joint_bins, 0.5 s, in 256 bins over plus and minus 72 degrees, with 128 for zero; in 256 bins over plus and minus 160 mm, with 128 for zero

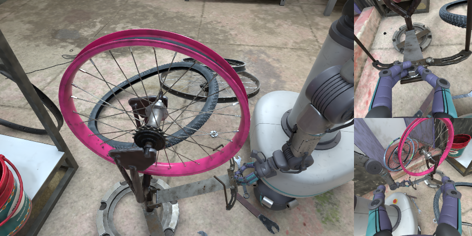R joints 133 53 25 125 23 -21 -15, 301 -89 674, 18 87 -47, 93 -31 -22, 83, tips 0 -50 96, 8 49 97, -8 49 97. L joints 30 11 26 42 -14 60 65, 243 218 253, 77 11 -63, -3 -98 -22, 10, tips 0 12 95, 8 -8 96, -8 -11 96. Torso joints 18. Camera 360 595 877, 11 -68 -73, -99 -15 -1

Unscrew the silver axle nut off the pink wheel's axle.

128 128 128 128 128 128 128 255 128 128 128 128 128 128 128 128 128 126 127 128 124 128 127 129 0 128 125 127 128 130 127 128 130 128 128
